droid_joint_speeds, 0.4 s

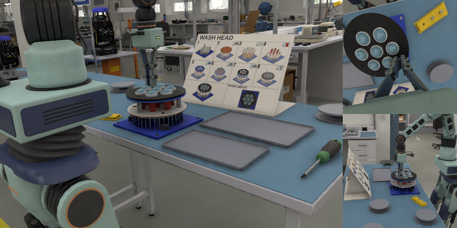R joints -62 39 -55 117 44 47 156, 435 133 134, 0 0 -100, -8 100 0, 9. Torso joints 440. Base. Camera -334 -738 371, 67 68 -30, 70 -71 -6

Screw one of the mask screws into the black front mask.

[0.00, 0.00, 0.00, 0.00, 0.00, 0.00, 0.02, 0.86, 0.000, 0.000, 0.000, 0.000]
